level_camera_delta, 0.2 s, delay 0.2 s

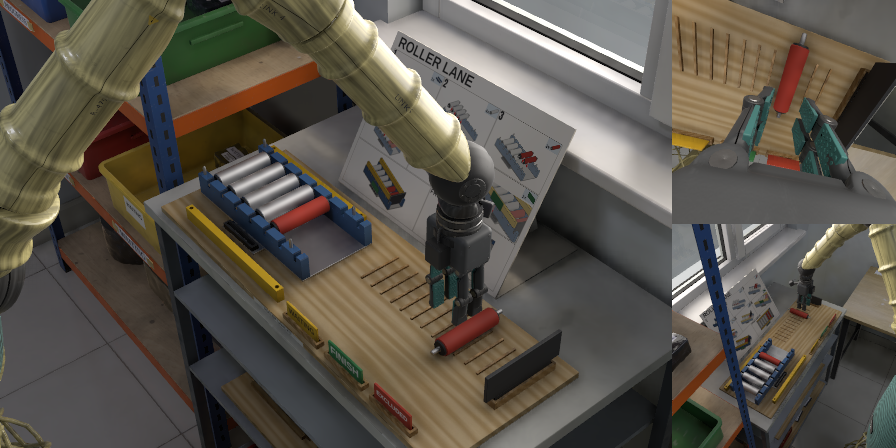R 126 1019 1073, -1 100 1, 60 1 -80, 36. Camera 1128, -3 63 78, 100 5 0

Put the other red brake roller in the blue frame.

R503514497500500499500
